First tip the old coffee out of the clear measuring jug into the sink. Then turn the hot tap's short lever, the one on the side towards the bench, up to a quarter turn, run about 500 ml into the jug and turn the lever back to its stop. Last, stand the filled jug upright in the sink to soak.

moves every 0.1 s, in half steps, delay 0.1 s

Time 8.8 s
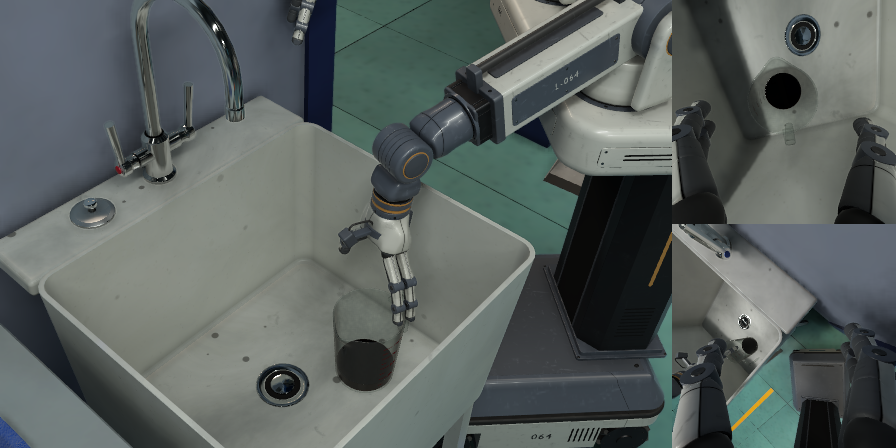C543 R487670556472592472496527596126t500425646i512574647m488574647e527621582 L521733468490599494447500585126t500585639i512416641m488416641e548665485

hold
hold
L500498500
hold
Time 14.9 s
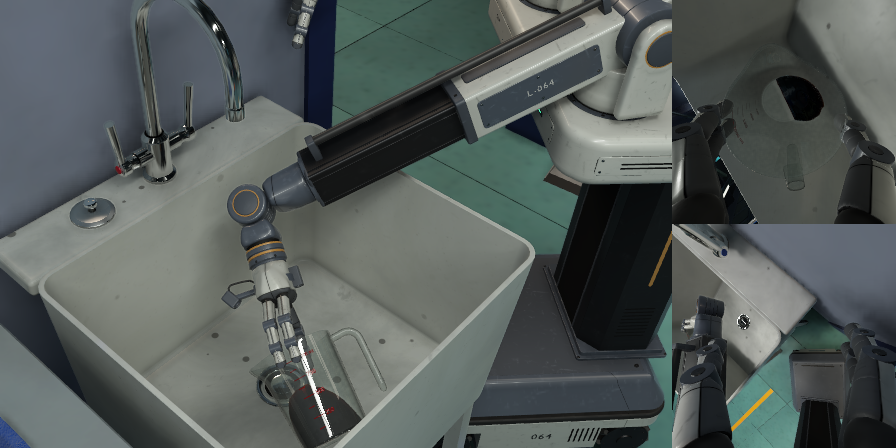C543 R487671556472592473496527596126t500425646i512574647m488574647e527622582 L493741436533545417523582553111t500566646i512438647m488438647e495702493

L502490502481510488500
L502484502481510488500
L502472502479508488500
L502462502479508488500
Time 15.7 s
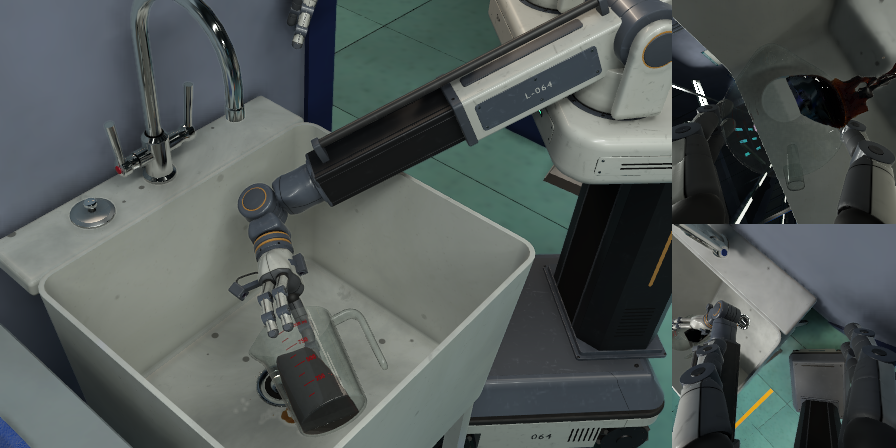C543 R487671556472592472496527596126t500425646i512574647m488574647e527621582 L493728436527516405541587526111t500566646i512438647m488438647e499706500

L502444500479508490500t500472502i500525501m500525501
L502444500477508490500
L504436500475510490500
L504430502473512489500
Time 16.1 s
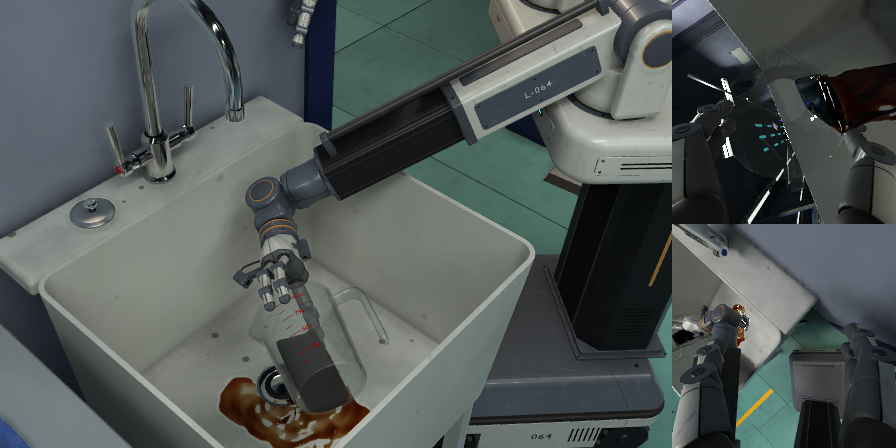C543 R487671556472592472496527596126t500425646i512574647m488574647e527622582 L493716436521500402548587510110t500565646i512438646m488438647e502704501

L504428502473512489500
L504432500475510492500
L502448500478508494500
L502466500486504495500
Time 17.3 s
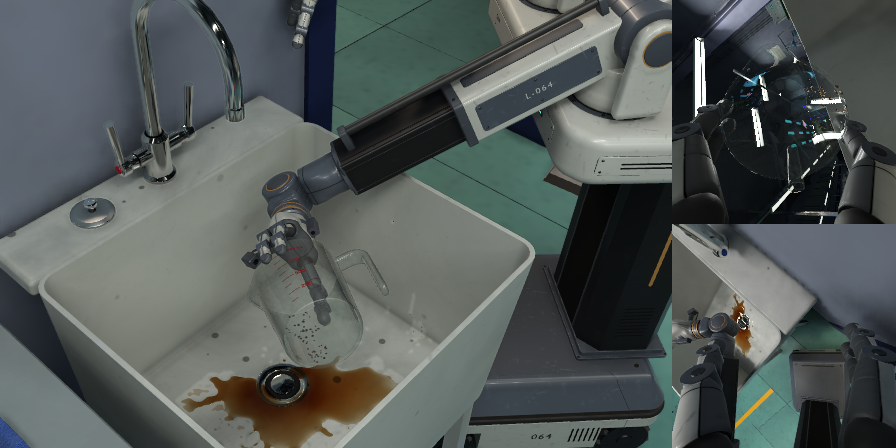C543 R487670556472592472496527596126t500425646i512574647m488574647e527622582 L493702436512480403554584489110t500565645i512438646m488438646e508701501

L500532502515498508500
L500546500523498508500
L500560500529498513500
L502570500533498515500
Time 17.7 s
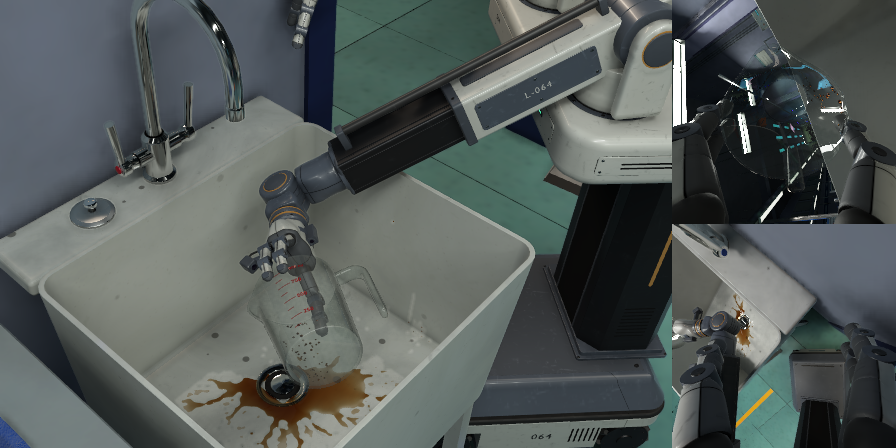C543 R487670556472592472496527596126t500425646i512574647m488574647e527622582 L493711436514496401548588503110t500565645i512438646m488438646e506702502

L502576500535496515500
L500576500535496515500
L500574500537498516500
L502572500536498518500
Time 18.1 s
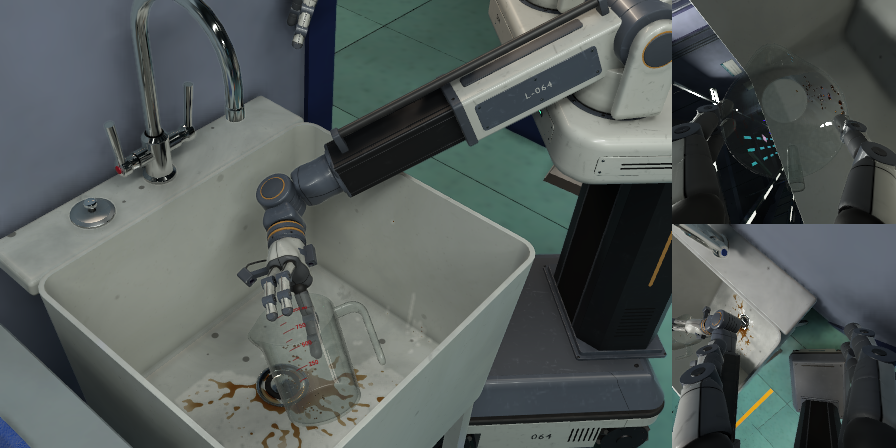C543 R487671556472592472496527596126t500425646i512574647m488574647e527622582 L493729436516522404538589526110t500565645i512438646m488438646e505703500

L502566500536498518500
L502560500535498515500
L502542498535498515500
L502522498537496516500
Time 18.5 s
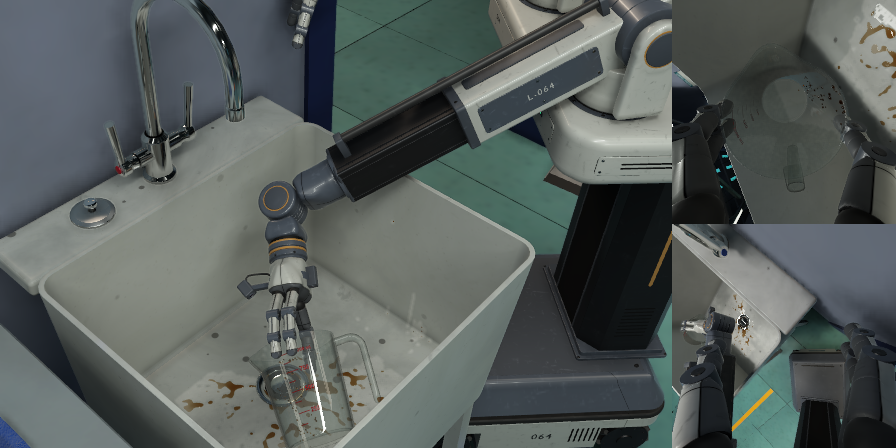C543 R487671556472592472496527596126t500425646i512574647m488574647e527622582 L493742436513547413527583549110t500565645i512438646m488438646e507701496

L500504500537496516500
L498496504535498515500t500473503i500526501m500526501
L495494510534498517500
L490492519534498517500
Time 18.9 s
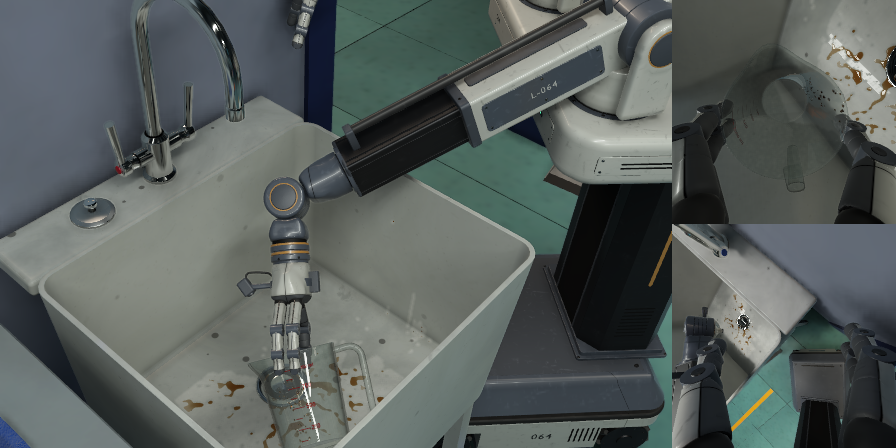C543 R487671556472592472496527596126t500425646i512574647m488574647e527622582 L493744437509569428517570569109t500565645i512438646m488438646e509691489

L483492530535496515500
L478494538537498516500
L476496544537498516500
L473496550535496515500
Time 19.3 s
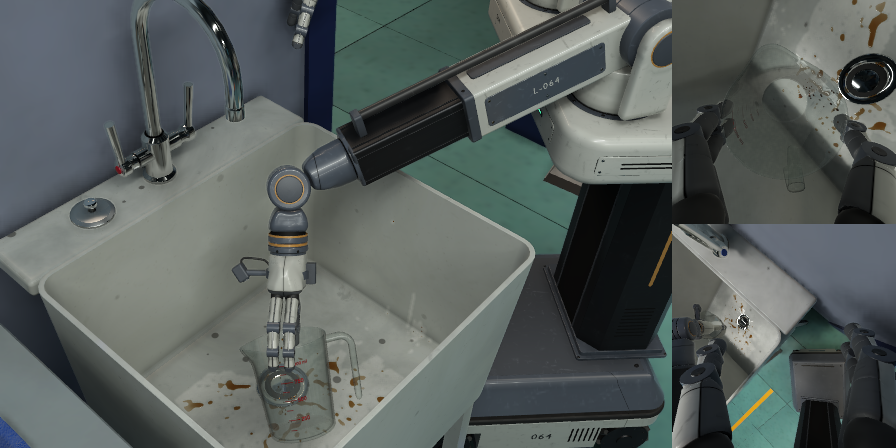C543 R487671556472592472496527596126t500425646i512574647m488574647e527622582 L488744445501586449508551586109t500565645i512438646m488438646e510682485

L469496553535496515500
L468498555534498517500
L469498553536498518500
L471502553537496516500
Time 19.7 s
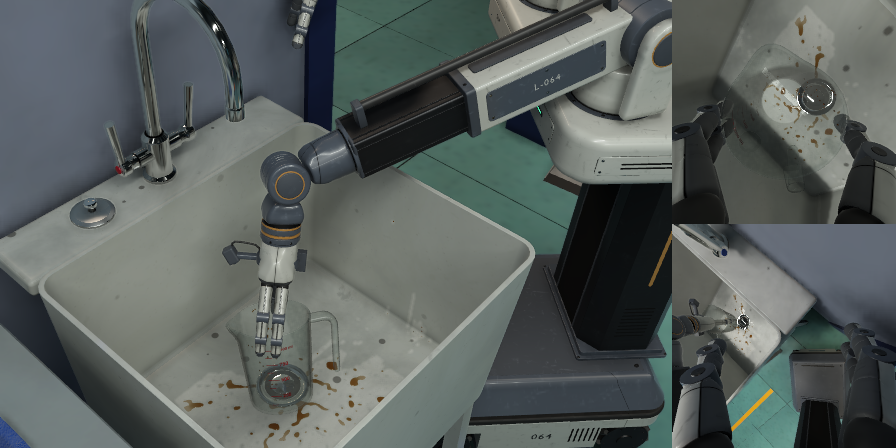C543 R487670556472592472496527596126t500425646i512574647m488574647e527622582 L481744456491595472501529596109t500565645i512438646m488438646e509678483

L471506551535496515500
L473510548533498515500
L476518542529498513500
L481528534521498510500
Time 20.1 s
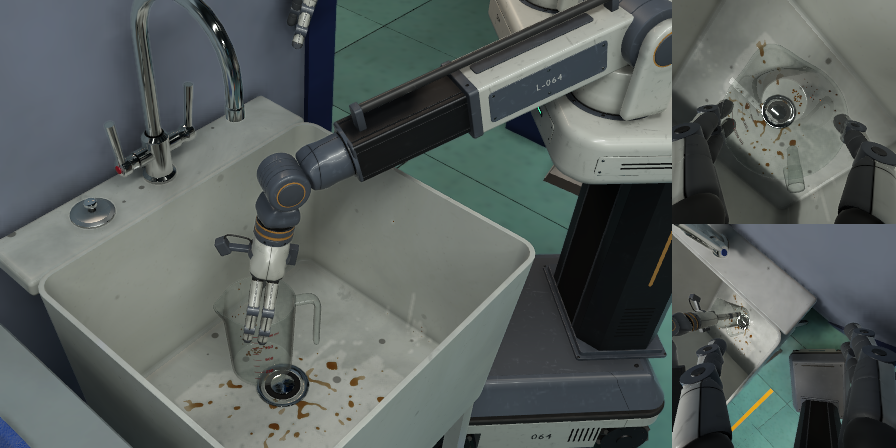C543 R487670556472592472496527596126t500425646i512574647m488574647e527621582 L475747467482598494497505600109t500565646i512438646m488438646e508679480

L490530523
L497526512504500502500
L500520504
L502516500
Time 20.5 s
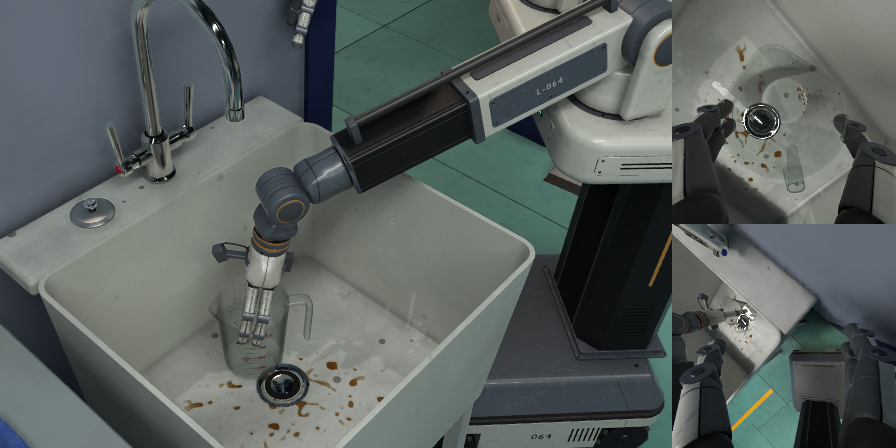C543 R487670556472592472496527596126t500425646i512574647m488574647e527621582 L473753470479598499497500600109t500565646i512438646m488438646e507685480

hold
hold
hold
Lt500479503i500519502m500520502
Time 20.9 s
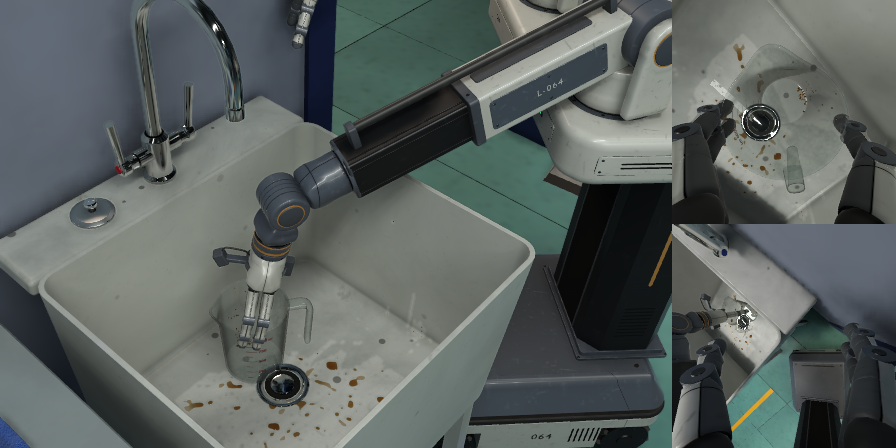C543 R487670556472592472496527596126t500425646i512574647m488574647e527622582 L473754470480598499497500600110t500565646i512438646m488438646e507685480

Lt500493501i500507501m500507501
L500500500t500501500i500499500m500499500
Lt500502500i500498500m500498500
L502498500t500502500i500497500m500497500
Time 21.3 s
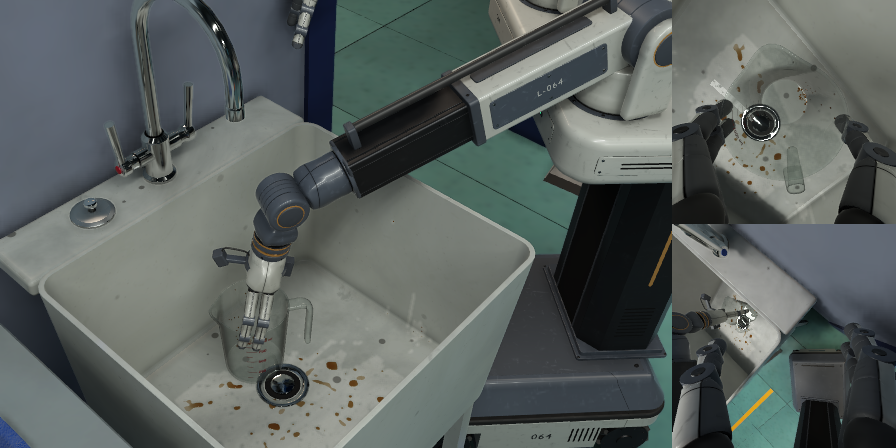C543 R487670556472592472496527596126t500425646i512574647m488574647e527622582 L473755470480598499497500600115t500568645i512436646m488436646e507686480

Lt500503501i500497501m500497501
Lt500507501i500491501m500492501
Lt500507500
Li500496500m500496500
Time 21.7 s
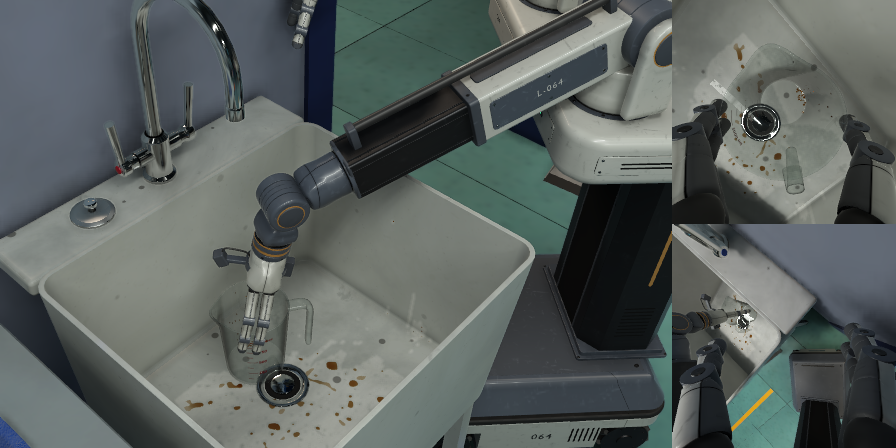C543 R487670556472592472496527596126t500425646i512574647m488574647e527622582 L473755470480598499497500600126t500575645i512426647m488427647e507686480

Lt500499500
L500494500t500503498i500496498m500496498
L500484500500500504500t500505497i500494497m500493497
L502470500499500506500m500494497
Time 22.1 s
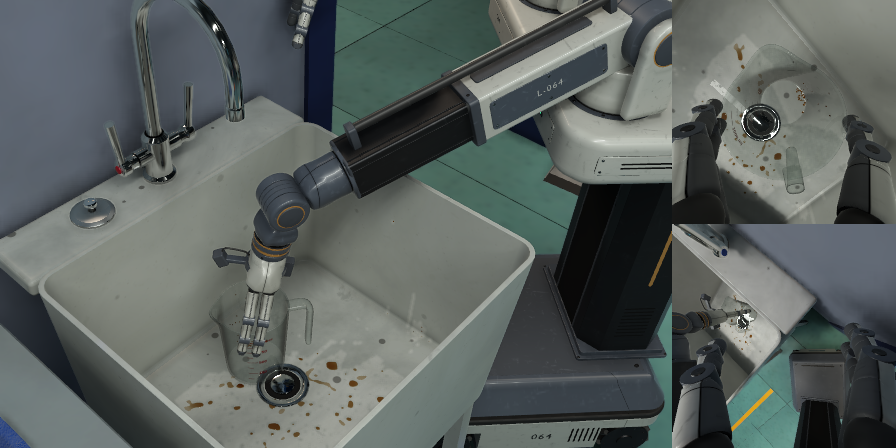C543 R487670556472592472496527596126t500425646i512574647m488574647e527622582 L473754470479598499497500600126t500578644i512423645m488423645e508685480

L504450502501500510500i500497498
L502436502503502514500
L498428500506504523500
L494430497513506527500t500494504i500505503m500505503
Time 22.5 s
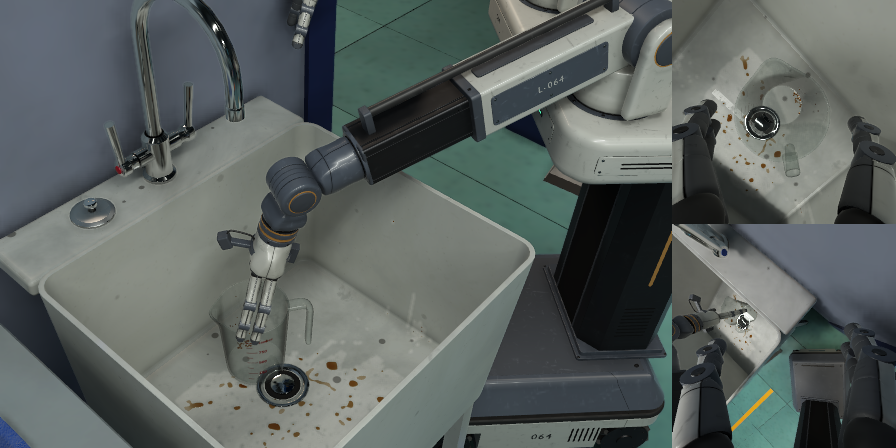C543 R487670556472592472496527596126t500425646i512574647m488574647e527622582 L473742470469595501498498600126t500581642i512421643m488420643e514676480

L488444495522510526500t500494503m500506503
L479458490528516523500t500491503i500508503m500510503
L473464485528518523500t500495501i500506501m500506501
L471462485526520525500t500493500i500509500m500508500
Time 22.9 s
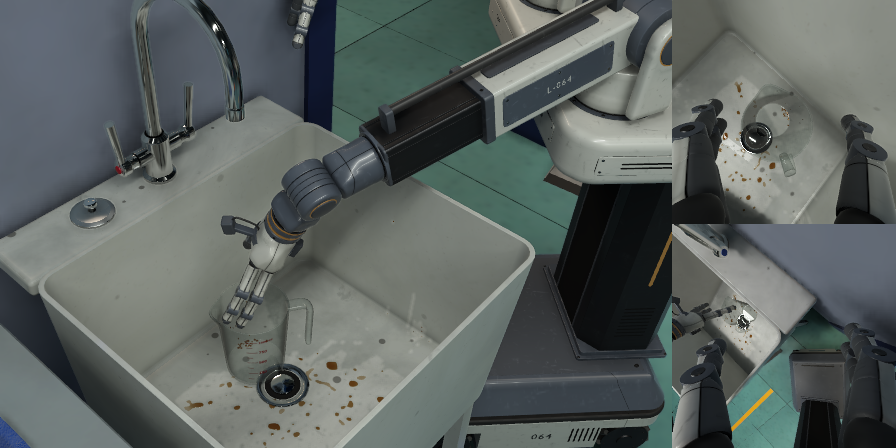C543 R487670556472592472496527596126t500425646i512574647m488574647e527622582 L468732468454586521509481598126t500572646i512429647m488429647e517673469

L469458489523520528500t500494500i500511500m500510500
L467454491521518530500t500490500i500511500m500508500
L466450495519518532500t500491500i500511500m500511500
L466446499517518532500t500492500i500507500
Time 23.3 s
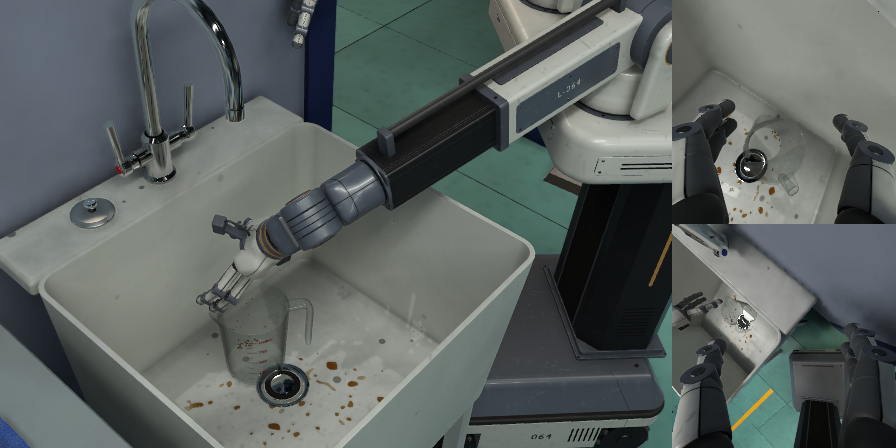C543 R487670556472592472496527596126t500425646i512574647m488574647e527622582 L461723467442571540527471592103t500561646i512442647m488440647e516673457

L468444501515518534500t500494500i500511500m500511500
L468442503513518535500t500494500i500508500m500512500
L467440505513518535500t500493500i500511500m500512500
L465438509511516535500t500493500i500511500m500512500
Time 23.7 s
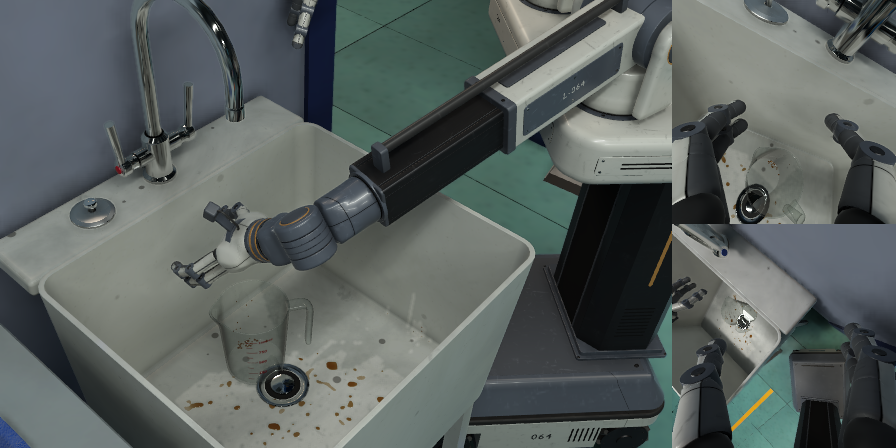C543 R487670556472592472496527596126t500425646i512574647m488574647e527622582 L454711467433551554546471584083t500553646i512453647m488454647e514674450

L467438511510516537500t500492500i500512500m500511500
L469436513508514539500t500492499i500512500
L469434511508512539500t500491500i500512500m500511500
L469432513506512539500t500492500i500508500
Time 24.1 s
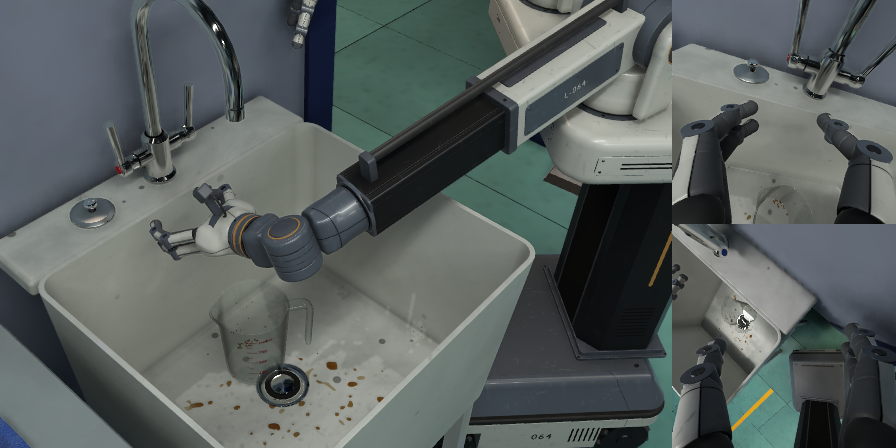C543 R487670556472592472496527596126t500425646i512574647m488574647e527622582 L447698470428529563560480577060t500544646i512467647m488466647e510674446

L469430513506512539500t500489500i500505500m500505500
L468430515506510539500t500488500i500505500m500505500
L466434519505506535500t500488500m500504500
L464440523503504530500t500495499i500507499m500507499
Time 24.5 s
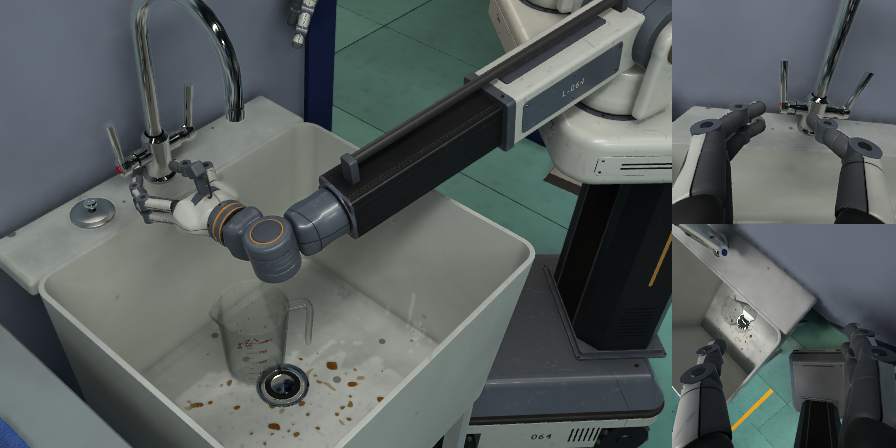C543 R487670556472592473496527596126t500425646i512574647m488574647e527622582 L439684473428508569569495572039t500530646i512474647m488473647e503673446

L470456523504502520500t500497500i500501500m500502500
L478474520t500498500
L491488513
L497494506500500502500
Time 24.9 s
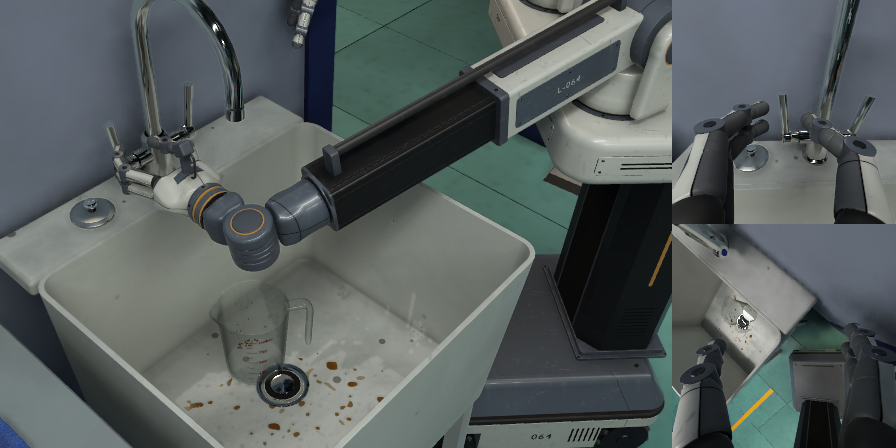C543 R487670556472592472496527596126t500425646i512574647m488574647e527621582 L434678476428500570570500572034t500527646i512475647m488476647e498672448

L502498502
hold
hold
hold
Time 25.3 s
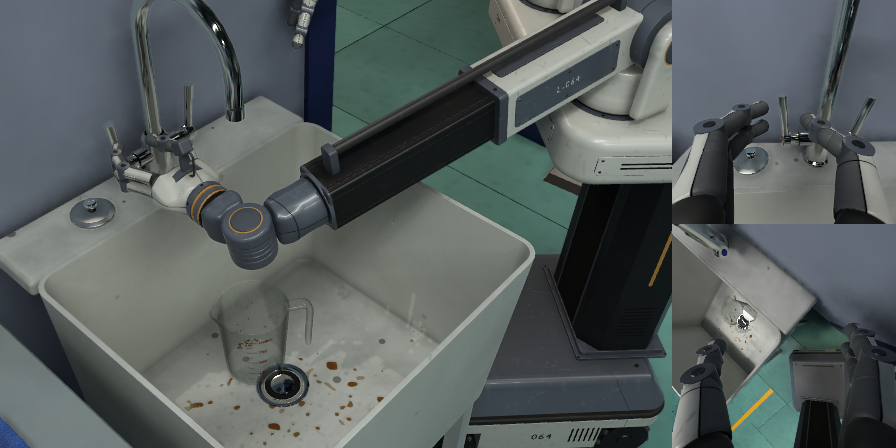C543 R487670556472592472496527596126t500425646i512574647m488574647e527621582 L434678477428500570570500572034t500526646i512475647m488475647e498672448

hold
hold
hold
L495498510t500497499i500502499m500502499
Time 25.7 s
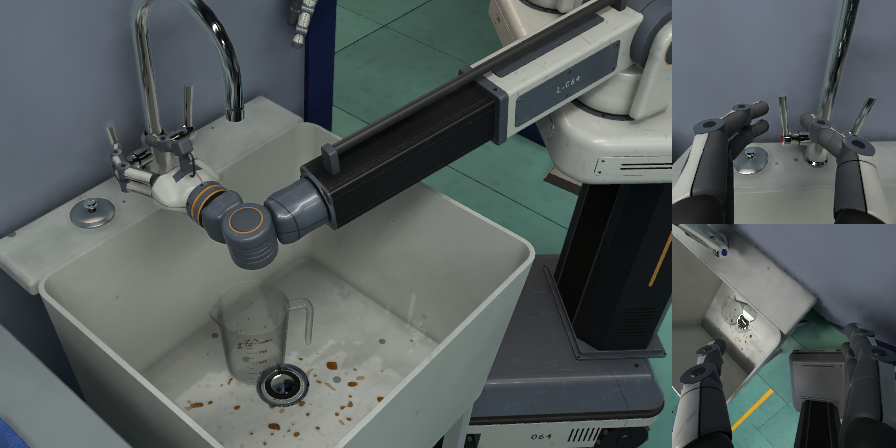C543 R487670556472592472496527596126t500425646i512574647m488574647e527622582 L434678477428500570570500572034t500526646i512475647m488475647e498672448

L484498519t500491497i500507498m500507498
L469498533t500497499i500502499m500502499
L458498542t500492498i500507499m500506499
L453498546t500500501i500500501m500500501
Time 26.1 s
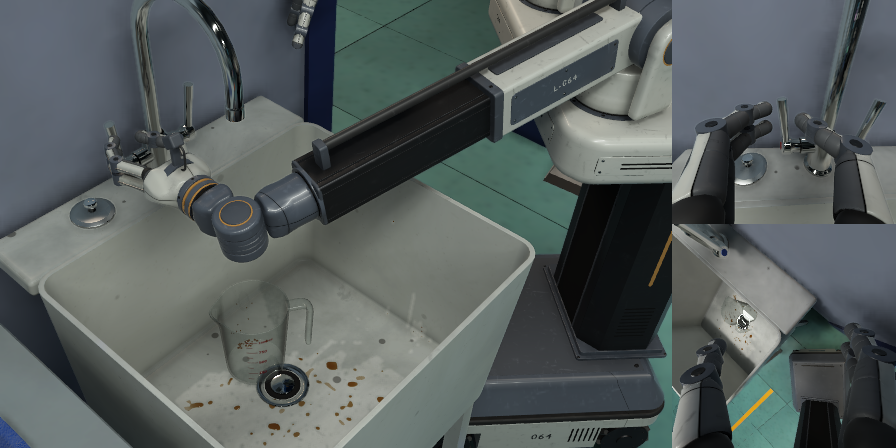C543 R487670556472592473496527596126t500425646i512574647m488574647e527621582 L428678482429500570570500571023t500520644i512480645m488480645e493673453

L460498540t500494499i500505499m500505499
L471496531t500504502i500497501m500498501
L482496522
L491496513
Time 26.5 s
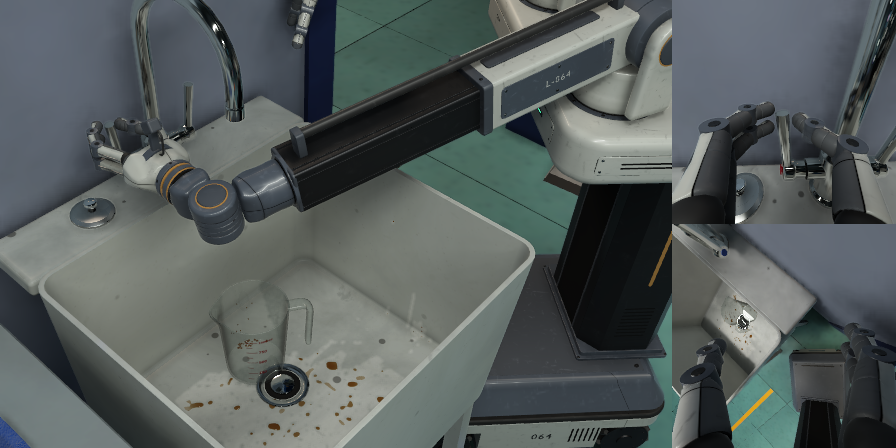C543 R487671556472592472496527596126t500425646i512574647m488574647e527621582 L421678489428500570570500572023t500520645i512480646m488480646e487673458

hold
Lt500501500m500499500
Lt500496500i500504500m500504500
Lt500495500
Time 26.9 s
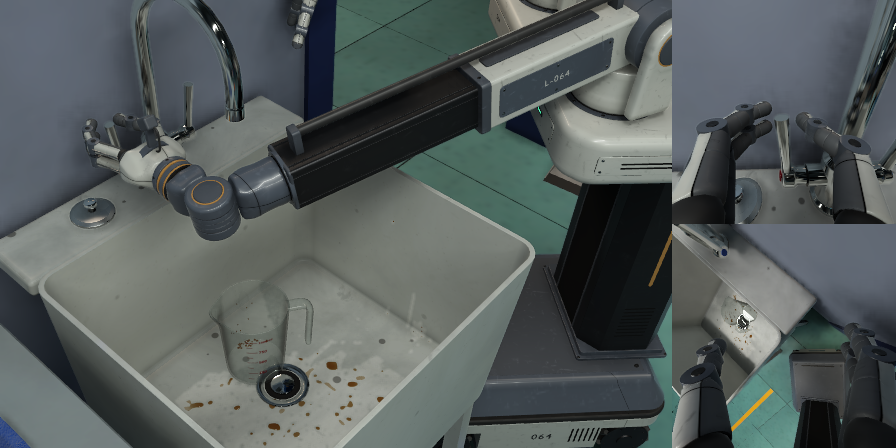C543 R487671556472592472496527596126t500425646i512574647m488574647e527622582 L421678490428500570570500572025t500521645i512479646m488480646e486673459

Lt500495500i500505500m500504500
Lt500495500i500505500m500504500
Lt500495500i500505500m500504500
Lt500495500i500505500m500504500
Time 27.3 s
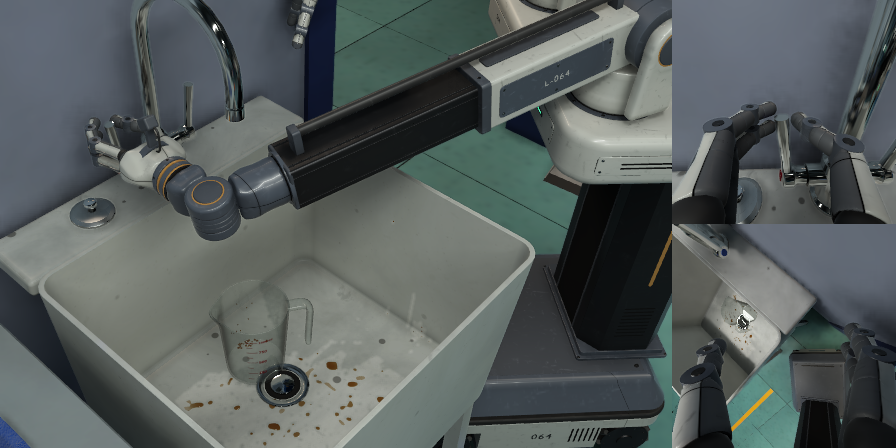C543 R487671556472592472496527596126t500425646i512574647m488574647e527622582 L421678490428500570570500572012t500515646i512485647m488485646e486673459

Lt500495500i500505500m500504500
Lt500495500i500505500m500504500
Lt500495500i500505500m500505500
Lt500495500i500505500m500505500
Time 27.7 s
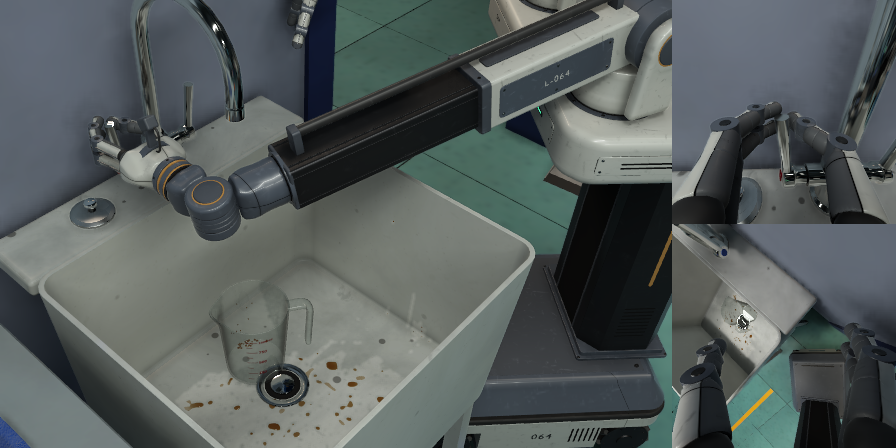C543 R487671556472592472496527596126t500425646i512574647m488574647e527622582 L421679490428500570570500572001t500508646i512491647m488490646e486673459

Li500505500m500505500
L506494499t500499500i500501500m500502500
L511490495t500491495i500506497m500505497
L517490490t500483490i500513493m500511494
